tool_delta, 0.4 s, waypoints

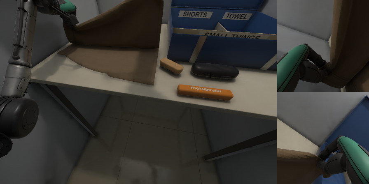R 57 33 520, 6 91 40, 16 -41 90, 0, tips 17 37 125, 21 53 126, 8 50 126, -12 47 122, -28 49 109. L -319 161 566, -38 79 48, -35 36 -86, 1, tips 15 -36 125, 22 -52 126, 4 -52 126, -13 -48 122, -28 -49 109. Base. Head 0 22. Camera 262, 0 76 65, 100 0 0

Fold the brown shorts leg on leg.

R500500500500500500499t503536481i498479490m497488494r500500500l500501500 L500500500500500500499t504463481i496523489m501510495r500500500l500500500 B500500500
